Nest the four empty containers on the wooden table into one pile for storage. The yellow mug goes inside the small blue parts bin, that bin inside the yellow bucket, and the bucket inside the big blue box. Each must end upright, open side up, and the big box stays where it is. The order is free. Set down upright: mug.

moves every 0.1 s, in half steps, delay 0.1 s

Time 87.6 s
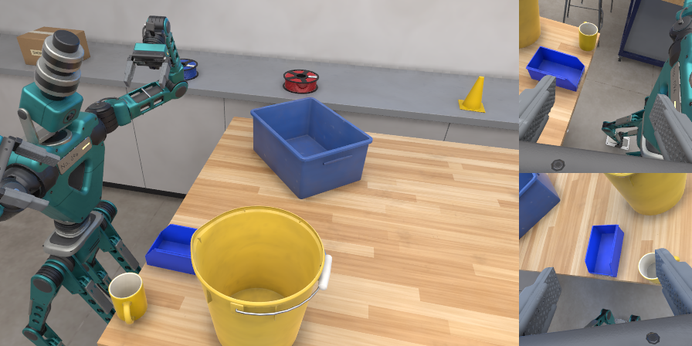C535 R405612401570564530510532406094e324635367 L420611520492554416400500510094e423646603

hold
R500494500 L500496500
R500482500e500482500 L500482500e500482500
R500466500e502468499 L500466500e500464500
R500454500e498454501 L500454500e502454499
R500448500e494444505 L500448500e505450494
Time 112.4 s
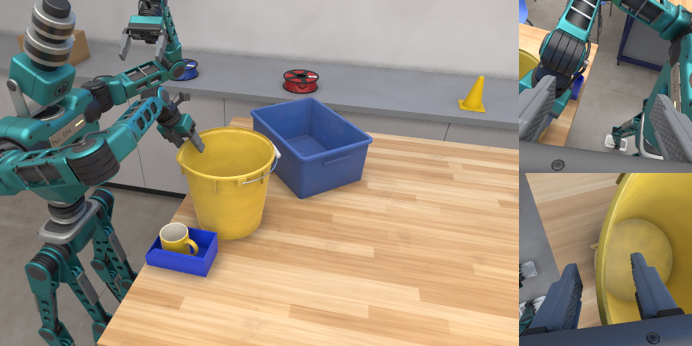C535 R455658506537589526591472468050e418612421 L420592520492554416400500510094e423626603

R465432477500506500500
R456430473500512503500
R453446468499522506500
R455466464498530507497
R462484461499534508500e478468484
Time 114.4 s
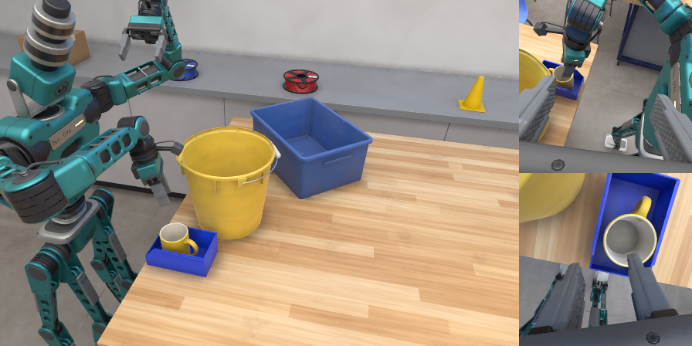C535 R442669456524597496514493401044e403612391 L420592520492554416400500510094e423626603

R502542440506534505500e472522464
R498536441505534504500e469514466
R493530445505534504500
R489522450505530504500
R494510469504518502500
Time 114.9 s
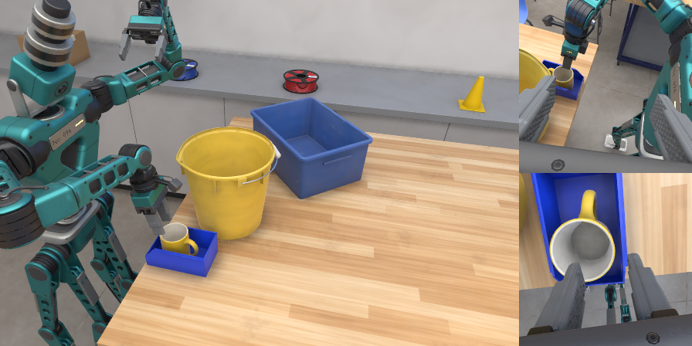C535 R441680439518598495480499402044e393619379 L420592520492554416400500510094e423626603

R497504490
R500500500
hold
hold
hold
R509522498
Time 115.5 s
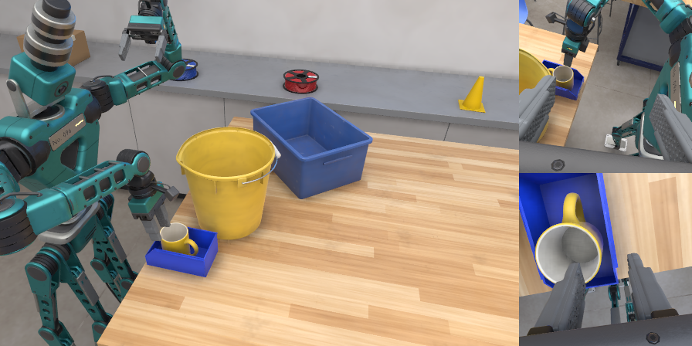C535 R441680438518598496477500403044e392619378 L420592520492554416400500510094e423626603

R516546495
R516560495
R510560497
R506554498
R504548499
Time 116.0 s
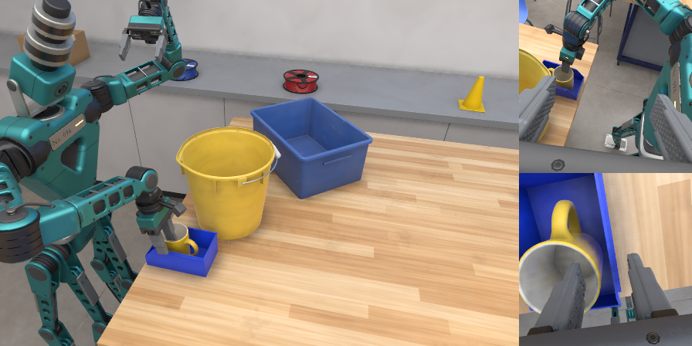C535 R445694437518598496477500403044e395627379 L420592520492554416400500510094e423626603

R502538499
R502528499
R503514500
hold
R500500500
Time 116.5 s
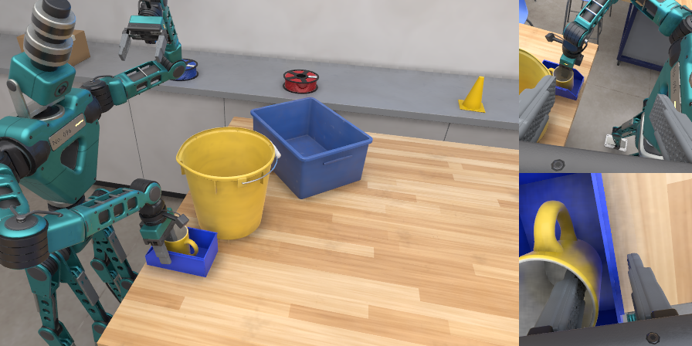C535 R445701437518598496477500403044e396630379 L420592520492554416400500510094e423626603

hold
R500500500500500500460
R500500500500500500460
R500500500500500500460
R500500500500500500461
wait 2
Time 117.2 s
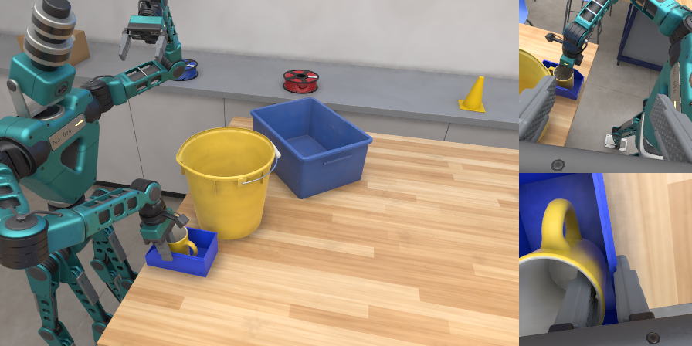C535 R445701437518598496477500403017e396630379 L420592520492554416400500510094e423626603

hold
hold
hold
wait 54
R499478498e494486495
R495452496e488470494
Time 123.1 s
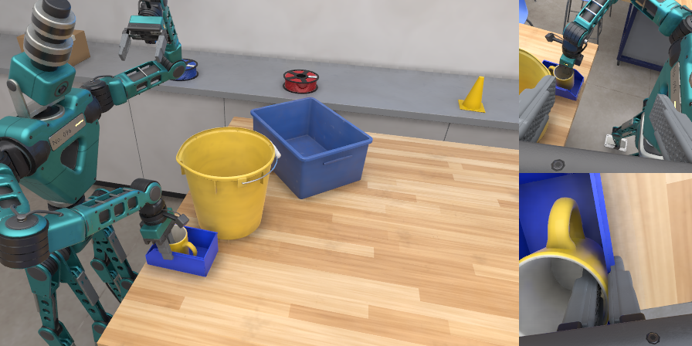C535 R445701437517598495477499403012e396630379 L420592520492554416400500510094e423626603

R495426496502502499500
R490414497502504499500
R492402496502506499500
R491398495
R490396497500504500500
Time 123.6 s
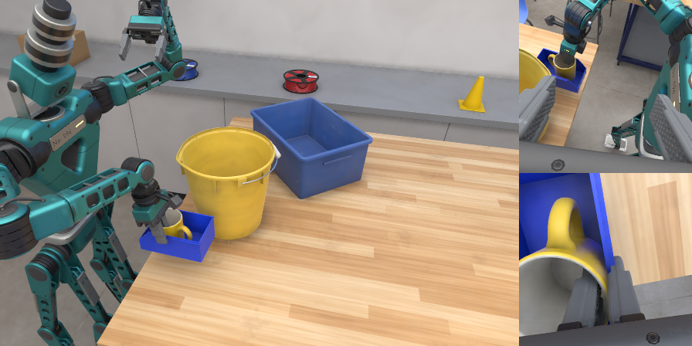C535 R443679435517598495474500403012e391618377 L420591520492554416400500510094e423626602

R492396499499506498500
R494396502500506497500e489450509
R495398504502506499500
R496398508500508500500
R500398513500508500500
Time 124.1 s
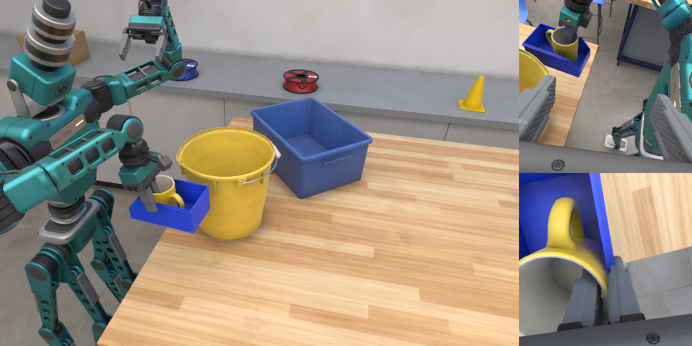C535 R441651435517598494469500405012e389606380 L420591520492554416400500510094e423626603

R509402525502510499500
R519412538502512499500
R534434557500512500500
R548456572500512500500
R557476580500512497500e547470585
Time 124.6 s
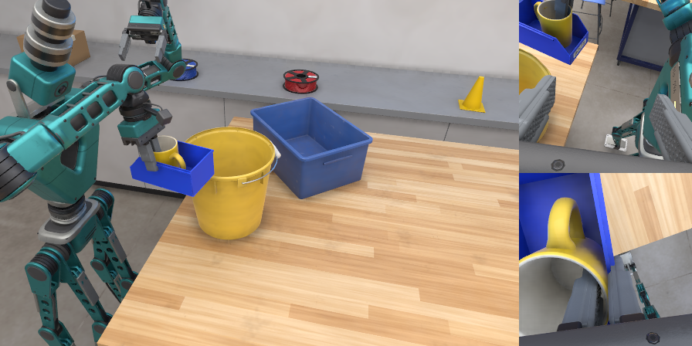C535 R445629444516598493461500408012e394596391 L420591520492554416400500510094e423626603

R559492581500510497500e546480586
R561504582500508497500e545492589
R562510581502508499500
R564512580502506499500
R561512576500506497500
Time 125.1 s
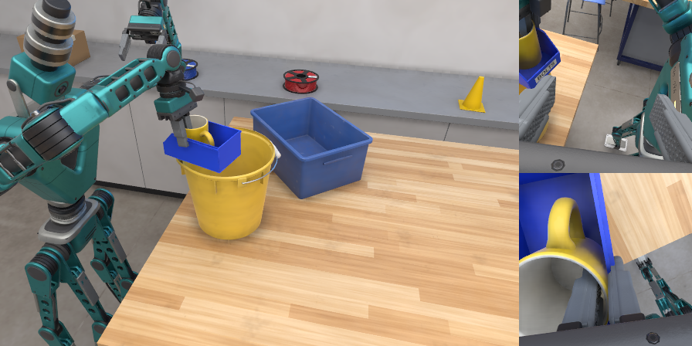C535 R462628469515598491451499413012e409593422 L420592520492554416400500510094e423626603

R555512569
R545508556500502497500
R528504529
R509502508
hold
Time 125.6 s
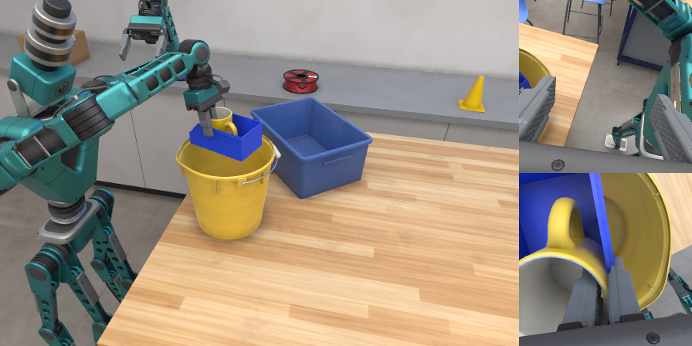C535 R473630483515598490449499414012e413596440 L420592521492554416400500510094e423626603

R500498497502502499500
hold
hold
hold
hold
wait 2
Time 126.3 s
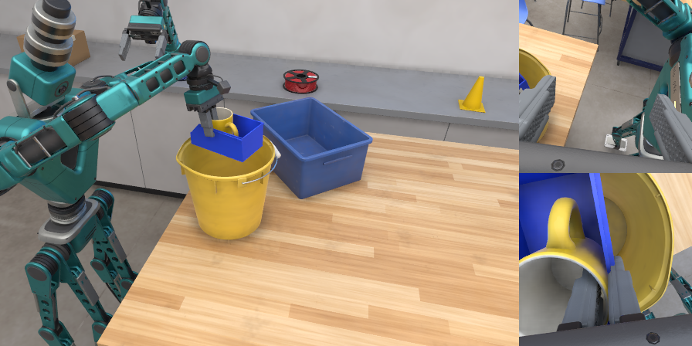C535 R473631483516598490448500414012e413596439 L420592520492554416400500510094e423626603

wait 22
R501518502
R501540504
R501560502
R501572502
R500584503
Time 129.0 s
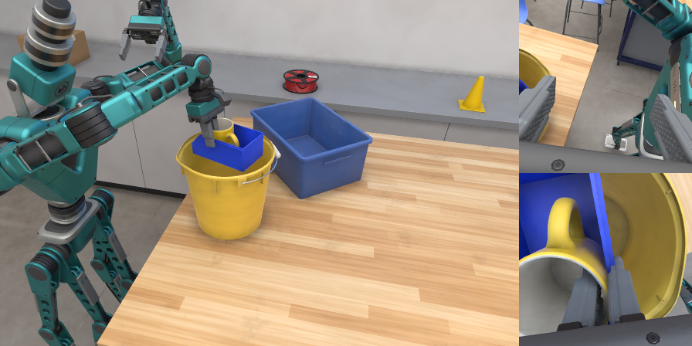C535 R473641483516598490448500414012e415599437 L420592520492554416400500510094e423626603

R500590503
R500594500
R500592500
R498588501
R498584501
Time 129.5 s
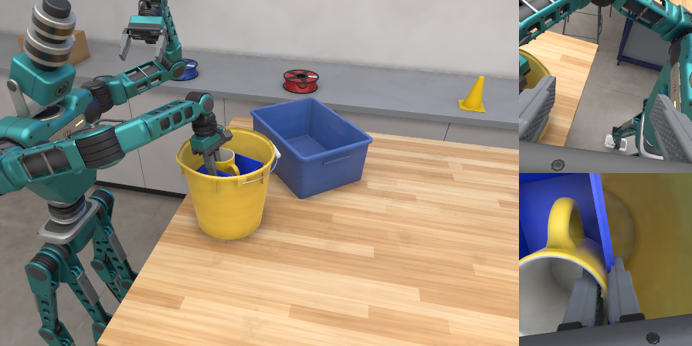C535 R473667484516598490448500414012e419610431 L420592520492554416400500510094e423626603

R500576500
R500564500
R498554501
R498544501
R500534500
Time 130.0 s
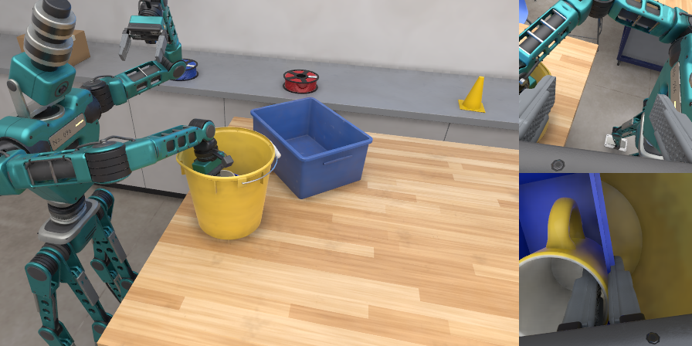C535 R473686484516598490448500414012e421619431 L420592520492554416400500510094e423626603

R500526500
R500514500
hold
hold
hold
R500506500500498500521
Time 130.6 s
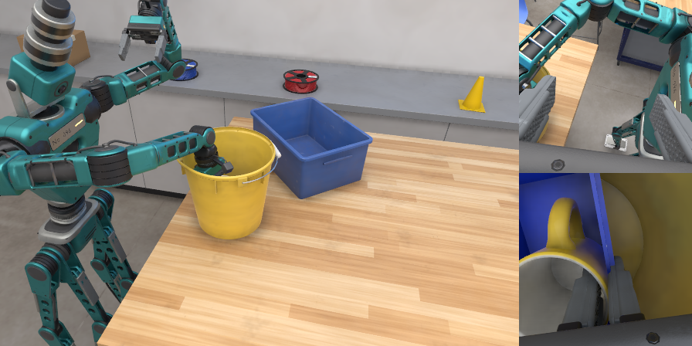C535 R473690484516598490448500414012e422622431 L420592520492554416400500510094e423626603

hold
hold
R500502500
hold
hold
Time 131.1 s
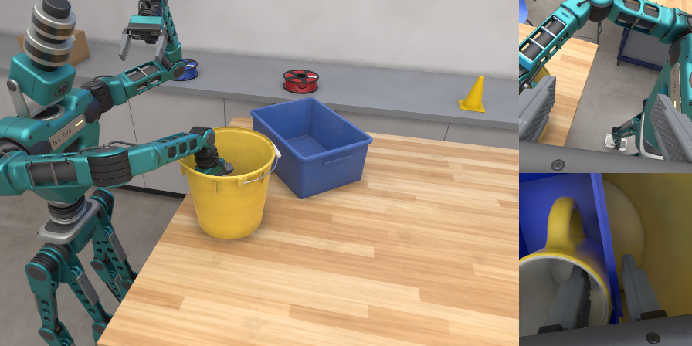C535 R473691484516598490449500414033e422622431 L420592520492554416400500510094e423626603

hold
R500468500
R500434500
R500410500
R500398500
R500392500499498498500
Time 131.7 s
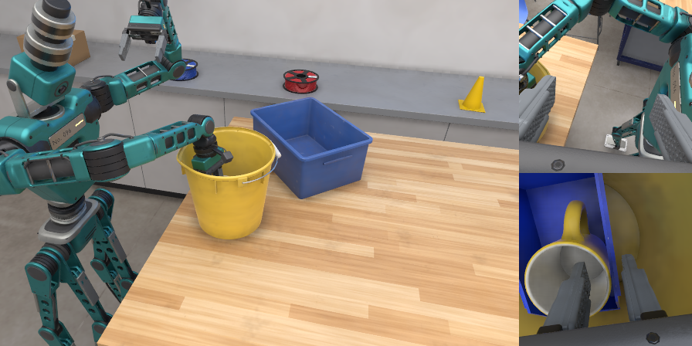C535 R473676484516598491449500414033e420614430 L420591520492554416400500510094e423626603

R500392497498492497500
R498394491498488497500
R496394485498488497500
R493398475498486494500
R488404464497482492500 L503502498502500499491
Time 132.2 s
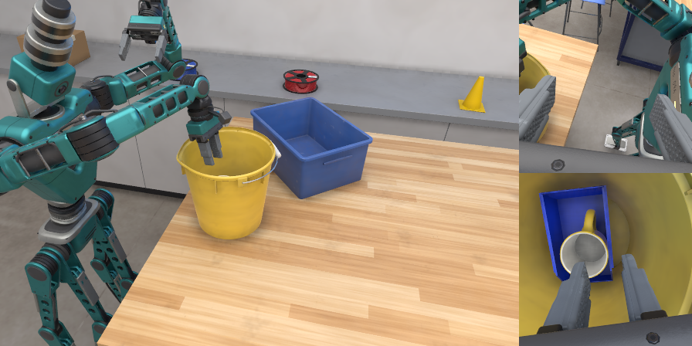C535 R473646481520597490457500410033e415600429 L420592520492554416400500510094e423626603

R480416445495480491500 L520516480510498493500
R474432427495478491500 L537532459520494487479
R469456410497480492500e456478410 L545550447528492484500
R465476406498482494500e450490402 L548564448529490482478
R464490404498482494500 L546576452531490481500
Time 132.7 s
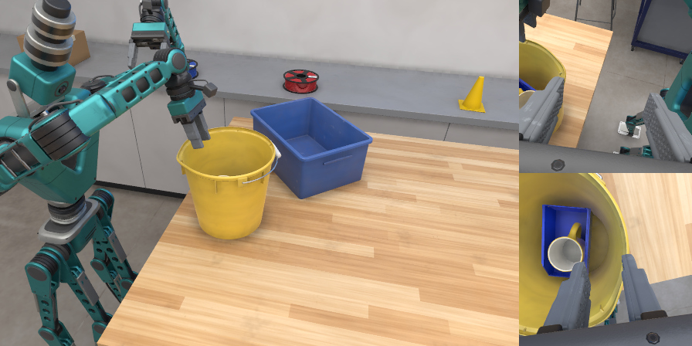C535 R466628462530595492475500403033e404593408 L428600512501567426401508506070e429623595

R463500402498484494500 L541582456531488481488
R463504400498486494500 L539588455531486481500
R463506402499488496500 L536592458529486482500
R467508414499490496500 L532592460531486484500
R473508432499492496500 L532590463529486485500
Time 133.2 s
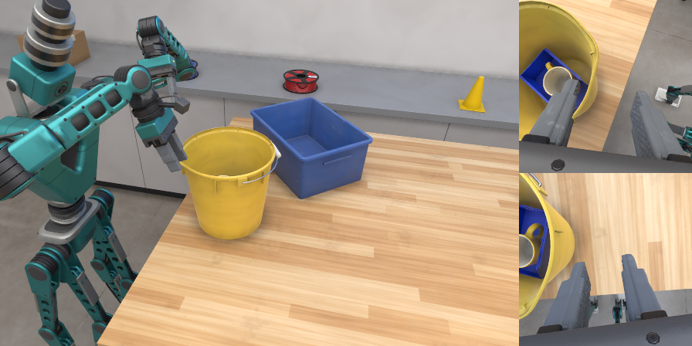C535 R457628435536593496489500401033e388600383 L439624499521584450403524499054e437622584

R485504461 L527582466526486485500
R495502486498498501500 L522566473521488489500
L513536485512494493500
L505512496503498498500
hold
